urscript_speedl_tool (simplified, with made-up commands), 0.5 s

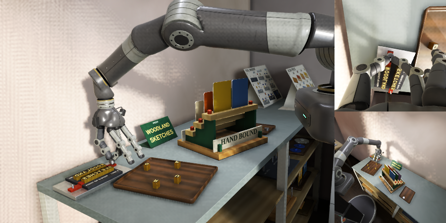R -222 358 975, 1 100 -1, 86 -1 -50, 3, tips 0 -13 175, 30 111 167, 0 13 178, -30 112 167. Base. Camera 1297, -1 21 98, 100 5 0

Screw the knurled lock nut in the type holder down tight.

speedl(in_tool([0.000, -0.002, -0.003, 0.00, 0.01, 0.01]), a=5)
rq_move(233)
set_thumb([0.000, -0.002, 0.000])
set_index([0.000, 0.016, -0.013])
set_middle([0.000, 0.003, 0.000])
set_ring([0.000, 0.011, -0.009])
set_base([0.000, 0.000, 0.000])
